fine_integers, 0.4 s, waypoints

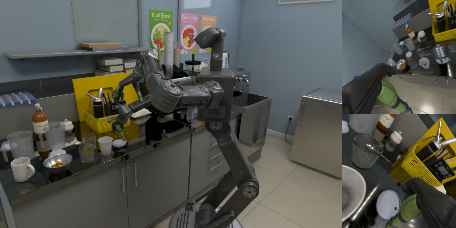R 608 -51 56, -5 -8 -100, 79 -61 0, 70, tips 15 -12 123, 15 101 125, 6 44 74, -10 40 66, -21 39 59. L 427 228 390, 0 0 -100, -100 0 0, 96, tips 15 12 123, 21 -106 124, 4 -106 125, -13 -107 122, -28 -104 102. Base. Camera 59 1273 707, 15 -93 -33, -99 -16 2
60840,-5132,5574,27751,13694,-1267,6953,1511,-1221,12300,1509,10107,12515,614,4356,7399,-989,4031,6625,-2095,3944,5943,42702,22820,38984,22176,-22210,1,9600,1506,1200,12308,2109,-10567,12423,399,-10621,12530,-1254,-10688,12155,-2813,-10439,10221,0,0,0

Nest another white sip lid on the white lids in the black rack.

60692,-5254,1037,27667,13951,-1203,6963,1524,-1232,12320,1509,10533,12345,616,4358,7360,-992,4033,6561,-2065,3946,5957,42706,22823,38984,22182,-22213,-18,9600,1506,1196,12310,2109,-10566,12423,399,-10620,12529,-1254,-10688,12155,-2814,-10438,10221,4,0,1
